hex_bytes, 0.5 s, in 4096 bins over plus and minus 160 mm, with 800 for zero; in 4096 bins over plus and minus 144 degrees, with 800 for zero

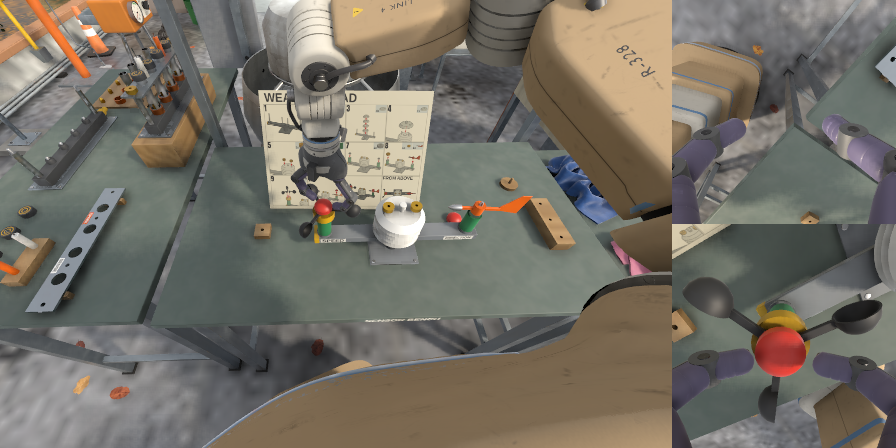R -23 433 368, 0 100 0, 88 0 -47, 39, tips 0 -28 130, 0 27 130. L -490 345 60, 0 100 0, -67 0 74, 56, tips 0 37 146, 0 -36 146. Base. Camera 598, 0 81 59, 100 0 0

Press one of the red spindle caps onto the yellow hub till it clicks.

7F87FD814800800800A4880082A7F58007D17F18088008028008008008CB800800800800800800800800800
